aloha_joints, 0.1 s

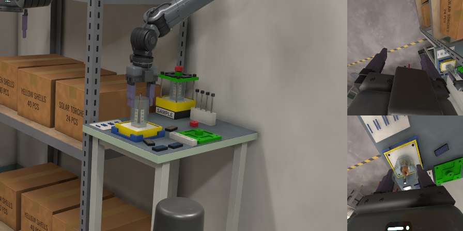R joints 28 35 -96 94 -40 -49 -73, 197 -143 891, 0 0 -100, 35 -94 0, 59. L joints -3 -9 18 107 -34 -103 15, 392 279 1072, 0 0 -100, 0 -100 0, 94. Torso joints 737. Base. Camera -1610 219 1339, 94 -25 -25, -24 -97 8
[-0.056, -0.152, 0.317, 1.860, -0.599, -1.797, 0.259, 1.00, 0.487, 0.611, -1.668, 1.635, -0.690, -0.862, -1.277, 0.63, 0.737, 0.000, 0.000, 0.000]

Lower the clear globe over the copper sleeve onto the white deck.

[-0.056, -0.152, 0.317, 1.860, -0.599, -1.797, 0.259, 1.00, 0.485, 0.604, -1.675, 1.616, -0.672, -0.853, -1.290, 0.58, 0.737, 0.000, 0.000, 0.000]
